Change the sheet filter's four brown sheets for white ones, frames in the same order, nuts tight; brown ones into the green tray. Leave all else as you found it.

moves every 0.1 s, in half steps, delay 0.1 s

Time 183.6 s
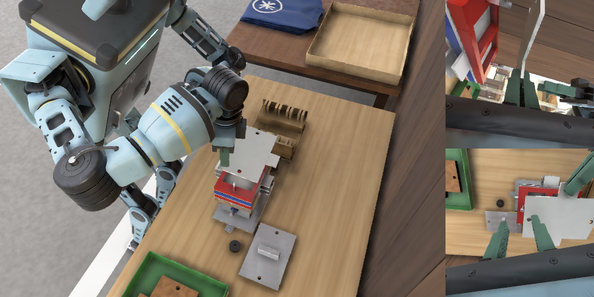C549 R497676395500600500511500599036e435638353 L494696417557503418503400498003e497711529

L498520498
L502510498500500498500
R500500500 L500506498
L500504498
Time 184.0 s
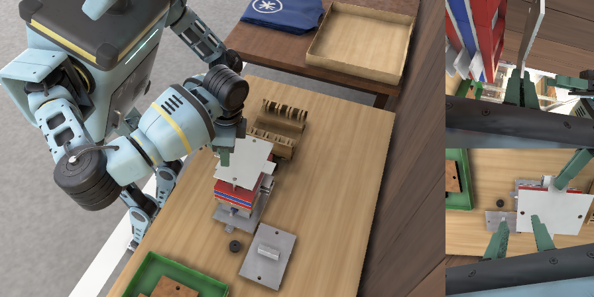C549 R498676396500600500511500599036e435638353 L494700416556501417501400500003e496712530

hold
hold
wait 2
L500504502
L500508502
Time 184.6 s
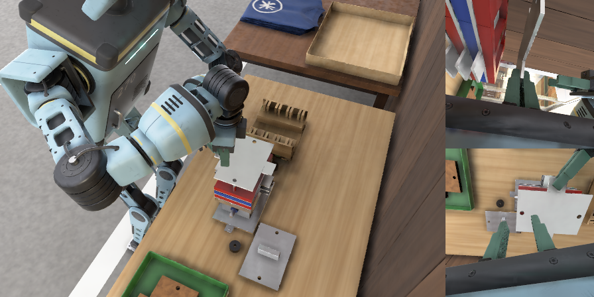C549 R498676396500600500511500599036e435638353 L494701416556501417501400499003e496712530

L500510500
L500510500
L500510500
L500510500e502498502
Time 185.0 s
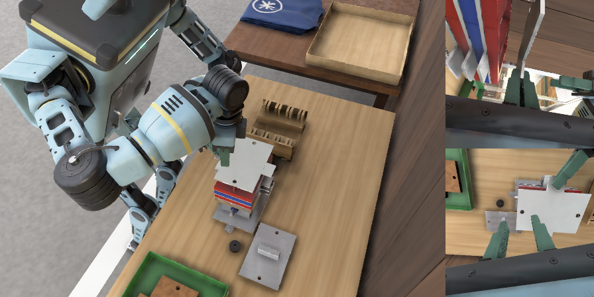C549 R498676396500600500511500599036e435638353 L494703416556501417501400500003e495713531

L500510500e502498500
L500508500
L500510500
L500510500
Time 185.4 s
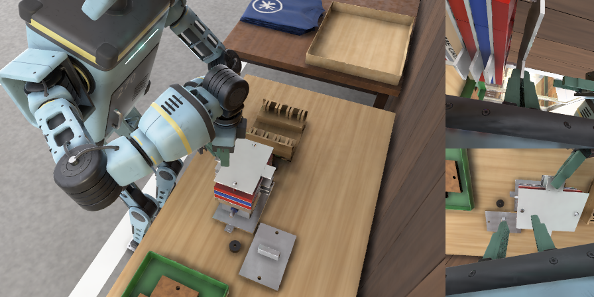C549 R498676396500600500511500599036e435638353 L494705416556501417501400499003e495713531

L500510500
L500508500
L500508500
L500508500
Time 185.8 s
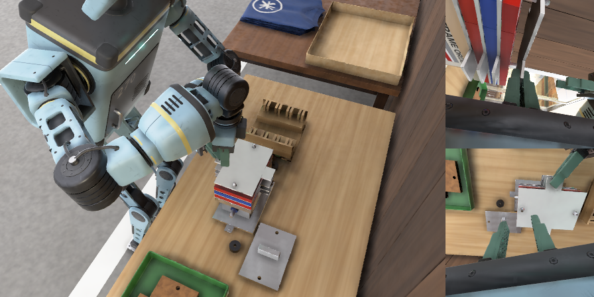C549 R498676396500600500511500599036e435638353 L494707416556501417501400499003e494714531

hold
hold
hold
R516528481500506500500 L500506500
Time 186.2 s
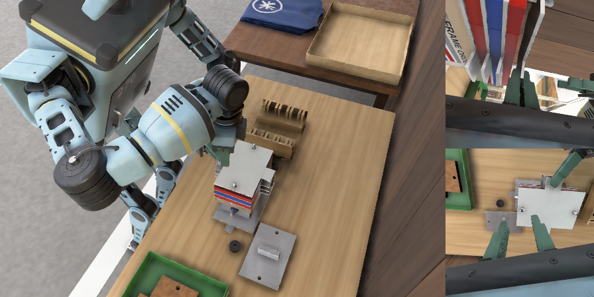C549 R498676395500600500511500599036e435638353 L494708416556501417501400500003e494714532

R535558462500512500500 L500512500
R550580449500514500500 L500512498
R555588442500516500503 L500506498500500498510
R556594438500516500500e518536510 L500504500500500498508
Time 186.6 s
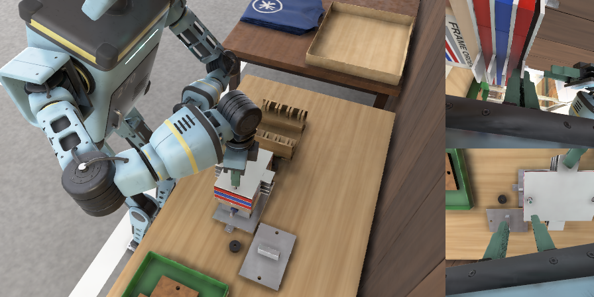C549 R507692385499600500521500598036e437646353 L494710416556501417500400499011e493715532

R558594439500516500500e523534515 L500502500500500500500
R558594439498518498500
R558596439498518498500 L497502504
R553596444498516498500 L485502523
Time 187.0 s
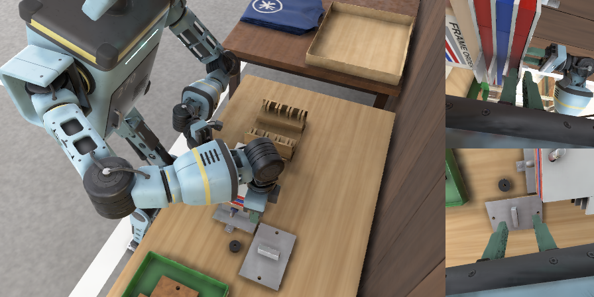C549 R522715370500600500535500594039e444654358 L493710416556500417500400499011e493715532

R544602454498514500500 L476500546500500502500
R528596473 L494480556504498511500e512490541
R512582490 L523464554509498524500e531472537
R503548496 L547458539514496540500e543462521
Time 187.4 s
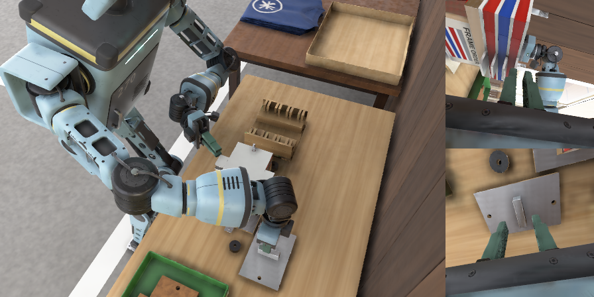C549 R527732365499600500540500592039e450664365 L493706427557508418509401496011e496713540

R500520500 L554462524518494551500e547456502
L554460515519494555500e544454487
L552462515521494556500e523476478
R500500500 L552464517521492557500e507490467
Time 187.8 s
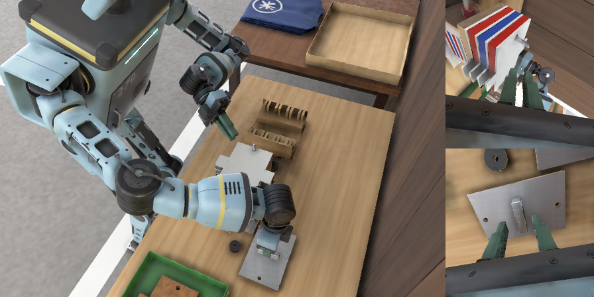C549 R527735365500600500540500592039e451665365 L505697431551541424547413484011e504705539

L554464517521486564500e516478454
L556466518521476568506
L554476517519462565500
L548490514516450559506
